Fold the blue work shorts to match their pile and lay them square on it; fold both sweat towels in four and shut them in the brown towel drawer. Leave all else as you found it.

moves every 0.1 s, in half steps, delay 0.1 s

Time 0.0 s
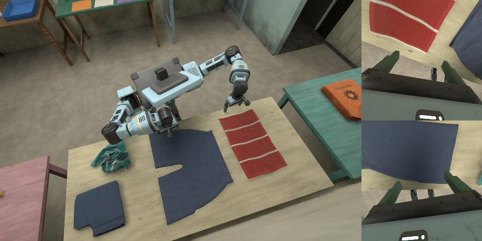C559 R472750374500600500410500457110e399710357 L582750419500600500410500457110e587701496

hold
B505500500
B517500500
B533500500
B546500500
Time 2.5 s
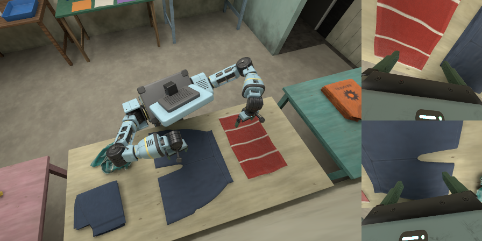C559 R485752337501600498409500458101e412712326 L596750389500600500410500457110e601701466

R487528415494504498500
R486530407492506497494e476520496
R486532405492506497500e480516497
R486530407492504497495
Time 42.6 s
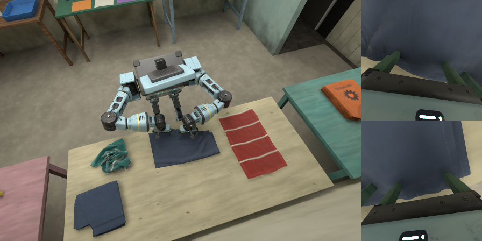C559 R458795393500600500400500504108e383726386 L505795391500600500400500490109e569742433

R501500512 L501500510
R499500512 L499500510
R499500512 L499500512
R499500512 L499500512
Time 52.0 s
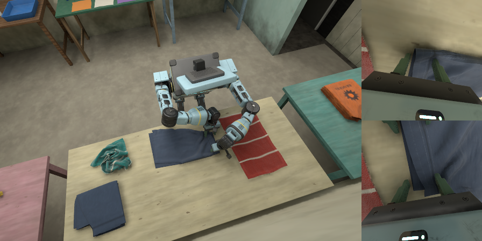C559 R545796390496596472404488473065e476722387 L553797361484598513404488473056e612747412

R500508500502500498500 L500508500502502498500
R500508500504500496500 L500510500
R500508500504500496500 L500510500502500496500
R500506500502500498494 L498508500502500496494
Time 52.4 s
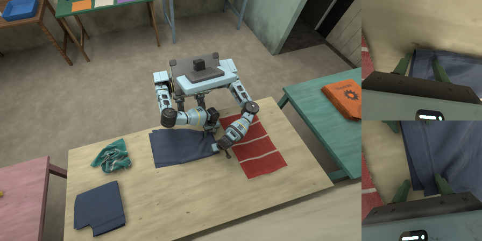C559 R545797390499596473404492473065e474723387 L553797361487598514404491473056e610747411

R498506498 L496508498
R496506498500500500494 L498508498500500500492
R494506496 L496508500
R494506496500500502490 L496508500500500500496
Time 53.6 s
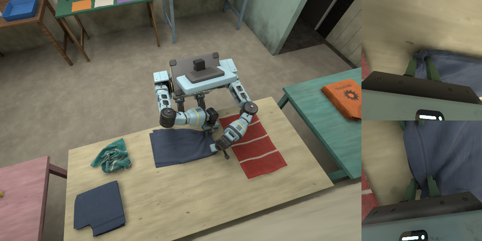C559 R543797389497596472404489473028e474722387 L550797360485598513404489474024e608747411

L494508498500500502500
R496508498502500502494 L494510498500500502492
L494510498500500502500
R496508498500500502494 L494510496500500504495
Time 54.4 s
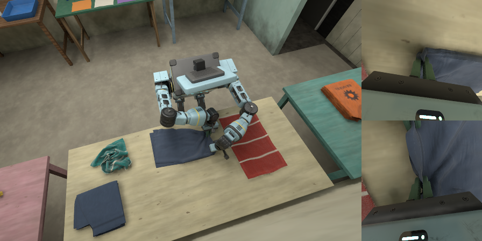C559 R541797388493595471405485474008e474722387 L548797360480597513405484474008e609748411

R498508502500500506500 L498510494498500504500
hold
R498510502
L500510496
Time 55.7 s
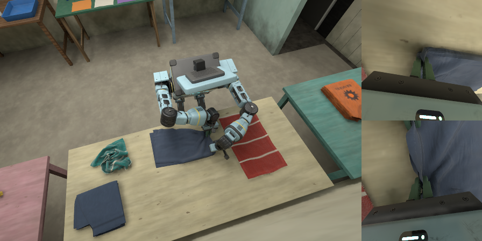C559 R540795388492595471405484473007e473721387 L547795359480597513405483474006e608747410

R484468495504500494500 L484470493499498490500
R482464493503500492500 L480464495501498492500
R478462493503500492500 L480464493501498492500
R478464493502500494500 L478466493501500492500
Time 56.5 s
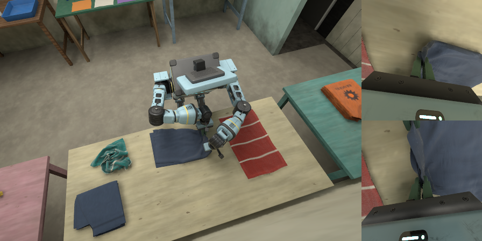C559 R531780385503597475404496473007e455716387 L538781356491598515404496472006e591737407

R473470492502500494500 L474472494502500494500
R476476494 L478476493502500496500
R484484495502500496500 L484482495500500496500
R490490497e482494505 L490488497
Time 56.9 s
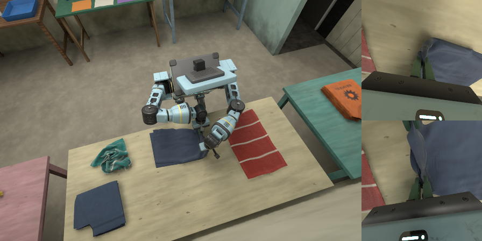C559 R526775383506597476404500473007e447714389 L533775355495599516404500472006e581733407

Re492490504
hold
R500500500
hold
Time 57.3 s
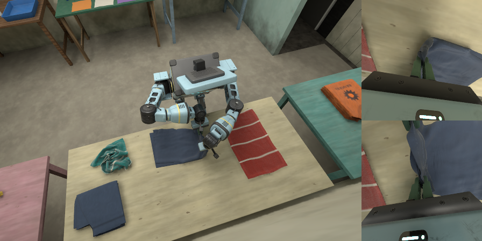C559 R525775383507597476404500473007e446713389 L532775355495599516404500472006e580733407

hold
B500497500
B500494500
B501489500
B502485500
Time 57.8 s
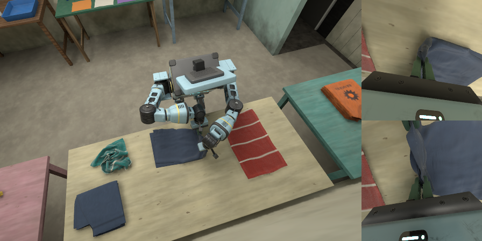C559 R523775383506597476404500473007e445713389 L531775355495599516404500472006e579733407

B502481500
B502477500
B502474500
B502471500
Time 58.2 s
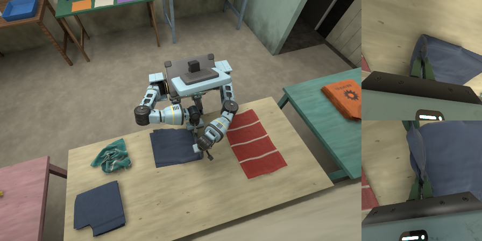C559 R513775380506597476404500473007e434713386 L521775352495599516404500472006e569733404

B502468500
B503466500
B503464500
B503463500
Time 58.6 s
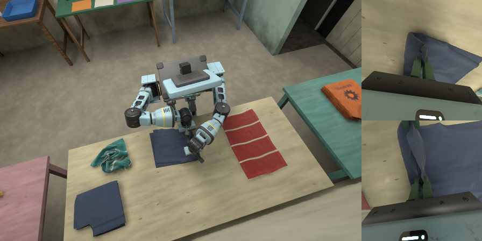C559 R501775377506597476404500473007e424713383 L508775348495599516404500472006e558733401

B503462500
B503462500
B503463501
B504464501
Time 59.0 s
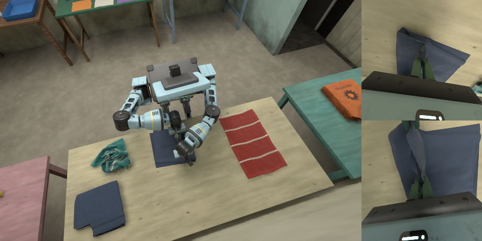C559 R485775372507597476404500473007e408713379 L492775344495599516404500472006e542733397

B503465500
B503466500
B503469500
B502472500
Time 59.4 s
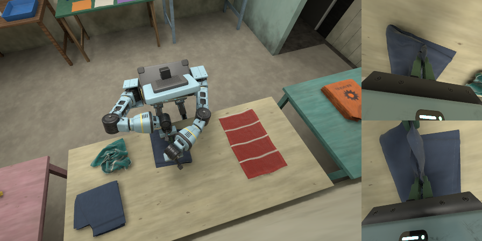C559 R469775368507597476404500473007e390713374 L476775339495599516404500472006e524733391

B502475500
B502478500
B501482500
B501487500
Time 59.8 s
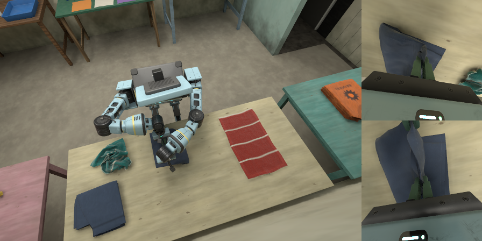C559 R459775365507597476404500473007e381713371 L467775337495599516404500472006e515733389

B501491500
B501495500
hold
hold
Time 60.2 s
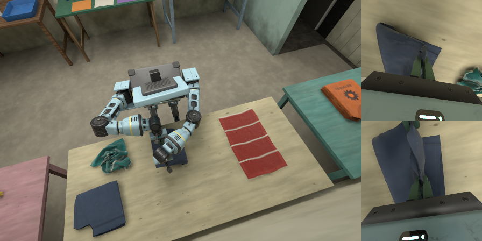C559 R457775364507597476404500473007e378713370 L464775336495599516404500472006e512733388

hold
R502500500 L502500500
R504500502 L504500502 B500498499
R508500503 L510500503 B501496498
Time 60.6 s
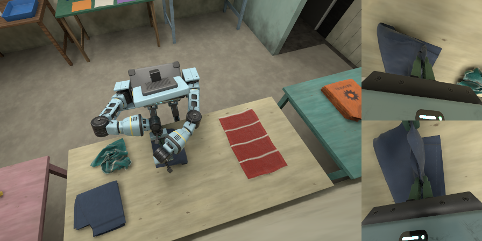C559 R458775364507597476404500473007e378713370 L465775336495599516404500472006e513733388

R512500505 L512500505500498500500 B501495498
R516500505500498500500 L518500505 B502494497
R522500507 L524500506 B502492496
R525500508500498500500 L526500506500498500500 B502491495
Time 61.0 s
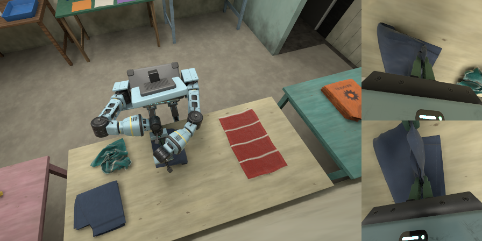C559 R458775364506597476404500473007e379713369 L465775336495599516404500472006e515733386

R527500510 L529500508 B502489495
R531500510500496498500 L535500512500498500500 B503488494
R535500510 L537500512 B503487494
R537500512500496500500 L539500512500496500500 B503487493
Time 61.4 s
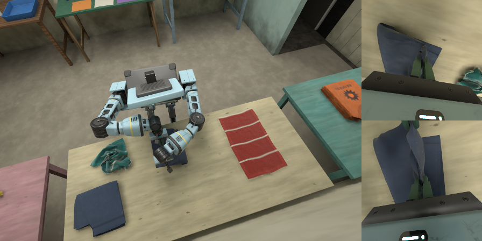C559 R457775364507597476404500473007e378713368 L465775336495599516404500472006e518735384

R539500514 L543498513 B503486492
R541500515500498500500 L545500513502496500500 B503485492
R543500513500496498500e542494503 L545500513e547498511 B503484492
R543500513 L545500513500498500500 B504484492
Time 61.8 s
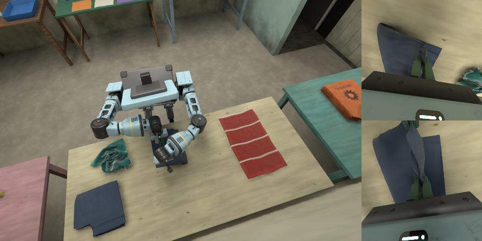C559 R457775364507597476404500473007e379712367 L465775336495598517404500472006e520735381

R543498515500496500500 L547498515500496500500 B504484492
R543500515502496500500 L547500515500496500500 B504484492
R543500515 L545500513500496500500 B503484492
R541500513500496498500 L543500513 B503485492
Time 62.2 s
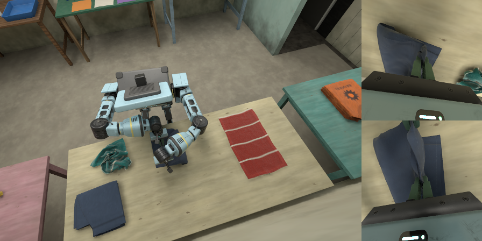C559 R457775364507597477404500473007e379712367 L465775336495599516404499472006e521736379

R539500514 L543500515500498500500 B503485492
R539500514500496500500 L543500513500498500500 B503485493
R537500512 L541500511500496500500 B503486493
R533500512500498500500 L537500510 B503488493
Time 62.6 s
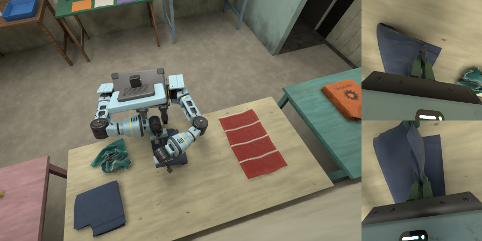C559 R457775364507597476404500473007e379713367 L465775336495599516404499472006e522737379

R533500512500498500500 L535500510500498500500e527494512 B503489494
R531500510 L531500510 B503489495
R525500508500498498500 L527498508500498500500 B502490495
R518500507 L520500507 B502492496
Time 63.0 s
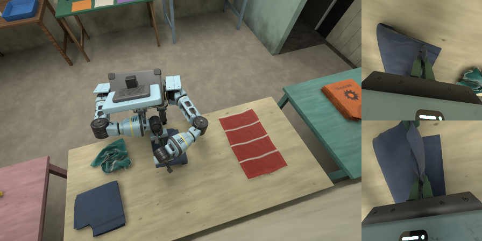C559 R457775364507597476404500473007e378713367 L464775336495599516404499472006e522737379

R516498505500498500500 L518500505 B501494497
R514500503500498500500 L516500503500498500500 B501496498
R510500503 L510500503 B501497498
hold
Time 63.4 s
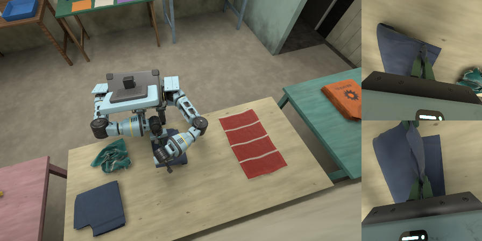C559 R457775364507597476404500473007e378714368 L465775336495599516404499472006e522737379

hold
hold
hold
R496502498500500498500 L496502500500500498500
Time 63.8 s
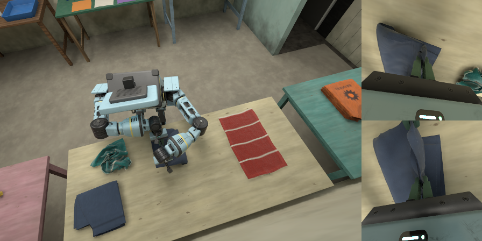C559 R457775364507597476404500473007e378714368 L465775336495599516404499472006e522737378

R492504499502500494500 L492504499502500494500e486486493
R486508497503500490500 L486506497503500490500e477474489
R480510493505500484500 L480510495503500486500e465470484
R473514492505500480500 L474514494505500480500e451468481
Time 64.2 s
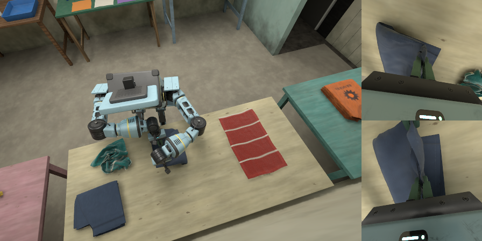C559 R454777363514597478404508473007e371716365 L462777335502598518404507472006e517733376

R469514490504500476500 L469512492506500476500e435466478
R467518492506500476500 L469516492508500473500e429472478
R469518492506498476500 L469518492506502476500e425476481
R472520494506498476500 L472520494506502476500e421478483
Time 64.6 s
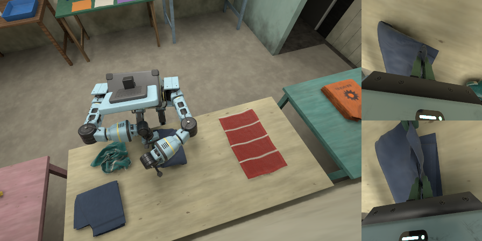C559 R448780361531593482407526474007e355722362 L455780334519595524407526473006e502727371

R474518494506500474500 L474518494506500474500e415482485
R473518492508500473500 L473516492506500474500e411488490
R473520492508500475500 L473518492506500476500e413498493
R474518494506500476500 L476518494506500476500e416506497
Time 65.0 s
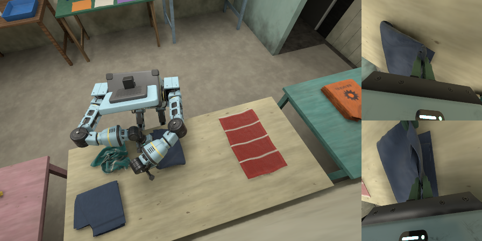C559 R442784360548587487414544476007e340731361 L449784332537588529414544476006e484725369

R478516493506500474500 L476516494504500476500
R480518495507500478500 L480516495505500478500
R484514495505500482500 L484514495505500482500
R490508497503500488500 L490508497503500488500
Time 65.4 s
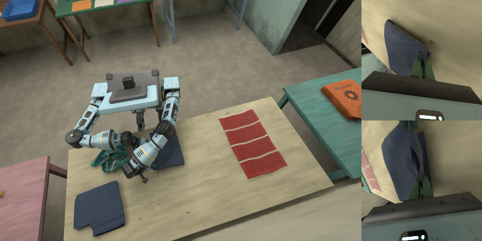C559 R438788359560579491421558478007e330738363 L445787331550581532421557477006e471728369

R494504498501500492500 L492504499501500492500
R498502498
R500502500 L500502500
hold
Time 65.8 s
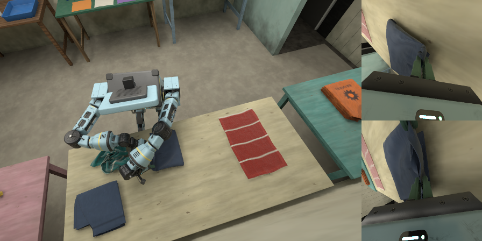C559 R437788358564576491424562478007e325742364 L444788330553578533424562478006e464732369

L500500500
hold
R500500500500500500523 L500500500500500500524
L500500500
hold
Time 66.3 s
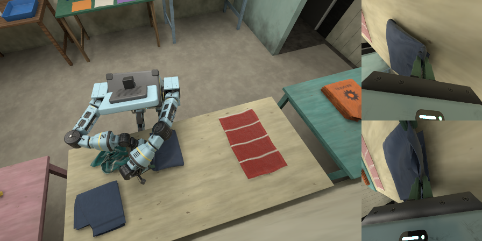C559 R437789358564576491424561478018e325742364 L444788330553578533424561478020e464732369

hold
R500500500500500500505 L498500500500500500505
R498500498500500502500 L496500500500500502500
R492498499500500506503 L492500499500502506503
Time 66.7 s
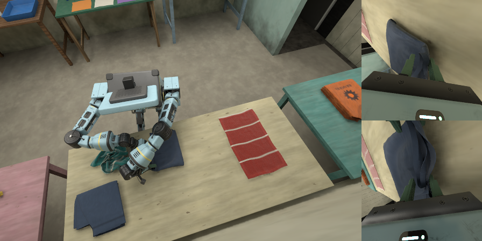C559 R437789358564576491424561478035e325742364 L444788330553578533424561478035e464732369

R486496497499500510500 L486498495499502510500
R478496493497500514506 L478496493495500514506
R467498490495500518500 L467498490495500518500
R461498488493500522506 L463498488495500522506
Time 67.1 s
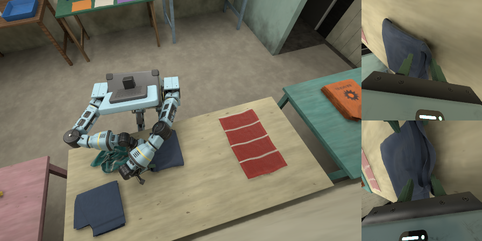C559 R433788357557581490419554477044e325738364 L440788329547583531419554477044e464731369

R465494490493500522500 L465496492493500522500
R476490494493500522500e512460499 L476490494493500522500e520478499
R486486497493500522500 L486486497495500522500
R492480499493500522505 L492478499493500522505
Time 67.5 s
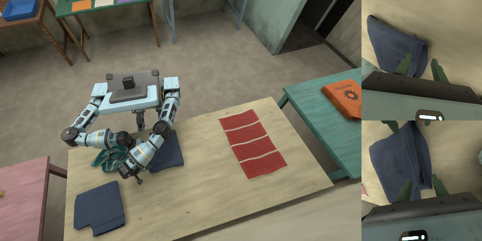C559 R426786355543589486411539475050e327730364 L433786327532591527411539475050e468728369

R494470498495500522500 L496470498493500522500
R496460498495500522503 L496460498495500520500
R496454498493500522500 L494454498495500520500
R494452498493500520500 L494452498495500520504
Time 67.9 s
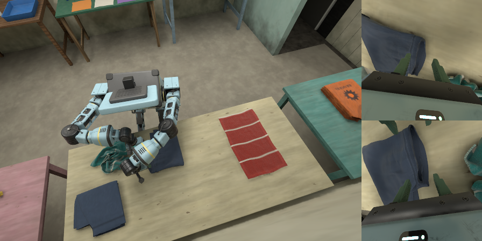C559 R425779355528594482406523474058e334720364 L432779327517596523406523474055e477722370

R496452498495500516500 L496454498495500518500
R498460498497500514500 L496462498497500514500
R498474498499500510500 L498474500499500510500
R498486500498500506503 L500486500
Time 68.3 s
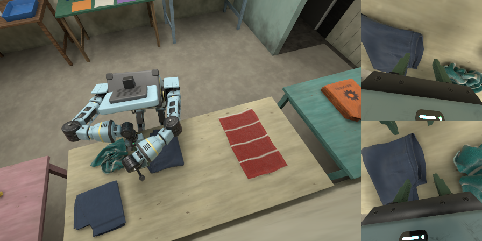C559 R424770355517596478404511473058e338714365 L431770327506598520404511473059e482719370

R500494500 L500494500
L498498500500500500500
hold
hold
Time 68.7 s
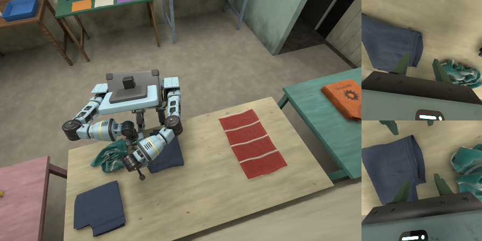C559 R424769355515596478404508473061e340713366 L431768327504598520404509473059e483718371

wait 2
R500500500500504500500e502494502
R500500500500508500500e502492502 L502502498
R500502502502512500500e506492502 L504502498498500502500
R500504504502520500500 L506502498
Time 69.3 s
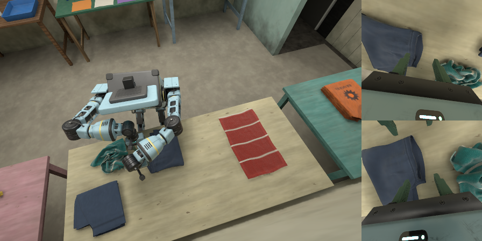C559 R424768355514596477403508476061e340712366 L431769327504598520404509473059e483718370

R502504506502528500500 L508504498
R502502506502532502500 L506504496500500502500
R502502506504534502500 L508504496498500502500
R502504506504536500500 L508504496
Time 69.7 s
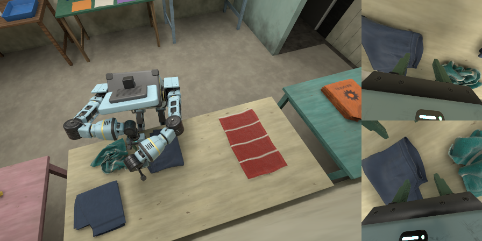C559 R424769356508597477400508498061e344710366 L433769326502598519404507473059e485719371

R502506508502536500500 L508504496498500502500
R500504506502536502500 L508504494e508496503
R502504506504536502500 L508504496498498502500
R502504508504536500500e520486505 L508502496
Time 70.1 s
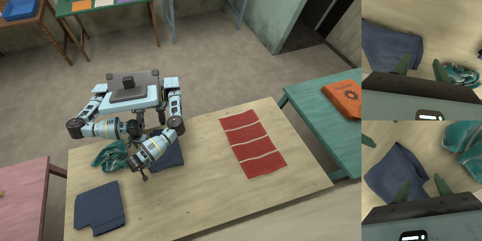C559 R425770357502597478404507525061e349709366 L434770325501598517404506473059e487719371

R502504508502536500500e520486505 L508502494498500502500
R500502506502538502500 L506504496
R500504506504536502500 L506504496498500502500
R502504506504536500500 L506504496
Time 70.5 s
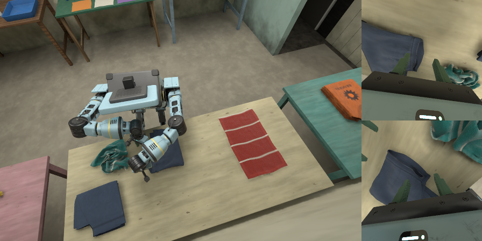C559 R425771358496598480413506548061e352707367 L436771324500599516404504472059e488719371

R502502508502536500500 L508504496
R502502508502536502500 L506504498498500502500
R500504508504536502500 L506502498
R500504506504536500500 L506502496498500502500
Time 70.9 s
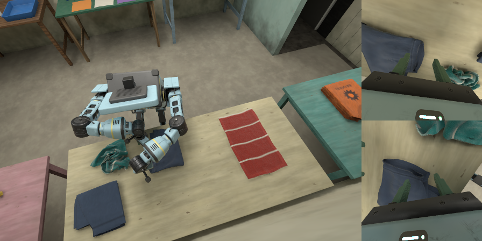C559 R425772360490598485432504573061e356706367 L437772323498599515404502472059e491719371

R500504506502536500500e514490505 L506504496
R502502506502536502500 L506504496500500502500
R502500508504536502500 L506502498498500502500
R502504508504536500500 L506502498498500502500
